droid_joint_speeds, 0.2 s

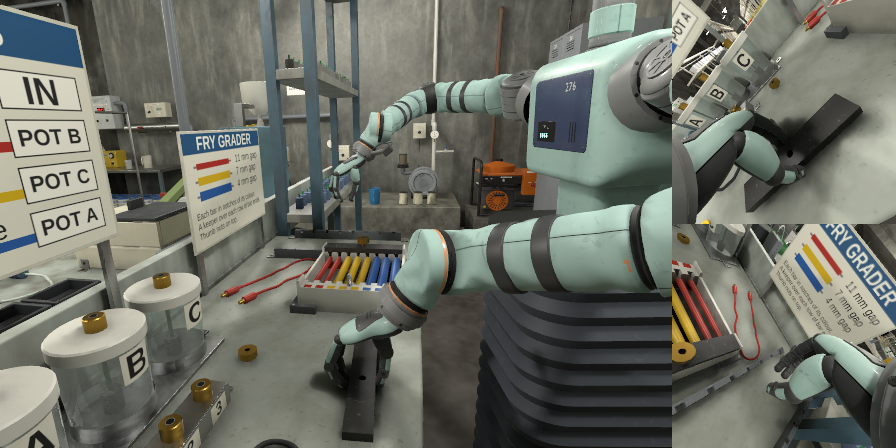R joints 74 74 -82 117 69 -61 80, 488 -226 1043, 0 0 -100, 98 19 0, 16, tips 13 25 105, 18 53 105, 3 54 105. L joints 34 68 -58 107 47 -55 74, 459 301 893, 0 0 -100, -100 8 0, 33, tips 13 -16 104, 18 -61 105, 3 -62 105. Torso joints 349. Base. Camera 460 731 1229, 6 -96 -26, -100 -5 -4

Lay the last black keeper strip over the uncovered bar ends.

[0.01, 0.01, 0.00, 0.01, 0.01, -0.01, 0.00, 0.80, 0.000, 0.000, 0.000, 0.000, 0.000, 0.000, 0.000, 0.000, 0.000, 0.14, 0.18, -0.04, 0.18, 0.19, -0.04, -0.05, 0.79, 0.002, -0.011, -0.003, 0.000, 0.005, 0.000, 0.000, 0.013, -0.003, -0.004, 0.000, 0.000, 0.00]
